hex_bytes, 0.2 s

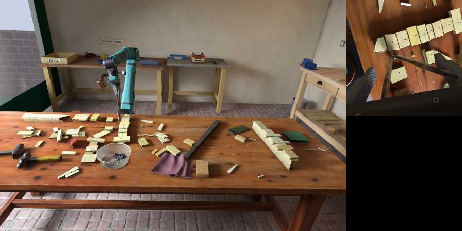R -381 560 1496, 26 91 -33, 2 -35 -94, 100. Base. Camera 1543, 2 44 90, 100 -4 0

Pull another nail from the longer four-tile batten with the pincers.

7FD7EE8257F38007FC172800800800
